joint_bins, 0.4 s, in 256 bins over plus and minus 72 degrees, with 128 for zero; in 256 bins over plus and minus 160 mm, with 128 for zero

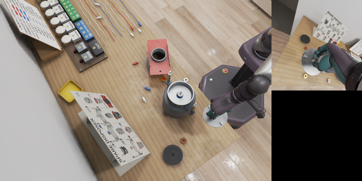R joints -42 20 -25 92 -19 40 46, 581 159 213, 0 0 -100, 97 -24 0, 15, tips 15 31 124, 25 60 125, 7 63 125, -10 43 56, -22 42 51. Torso joints 595. Base. Camera 1023 260 1207, -18 -37 -91, -85 53 -5

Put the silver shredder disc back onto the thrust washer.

148 123 133 117 146 135 91 2 128 128 128 128 128 128 128 128 128 128 128 128 128 128 128 128 128 128 128
